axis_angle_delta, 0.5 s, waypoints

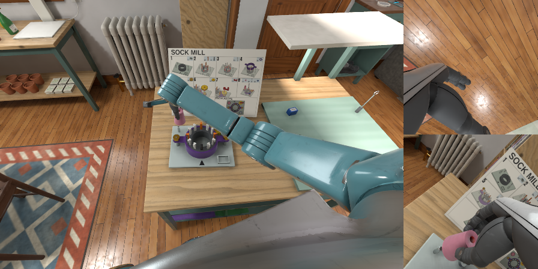R 593 -109 920, -1 0 -100, 94 -34 -1, 28, tips 15 23 124, 22 65 125, 4 66 125. L -258 381 640, -95 20 -25, -27 -9 96, 96, tips 15 12 123, 21 -106 124, 4 -106 125. Base. Head -21 54. Camera 113 -25 1427, 55 -21 -81, -36 -93 0

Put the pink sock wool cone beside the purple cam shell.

right position: 0.3 1.2 -3.4; rotation: 0.80 -0.47 0.37 0.6; gripper: 1.2; thumb: 0.0 1.1 -0.2; index: 0.0 -0.5 -0.1; middle: 0.0 -0.6 -0.2
left position: 0.0 0.0 0.0
base: 0.0 0.0 0.0
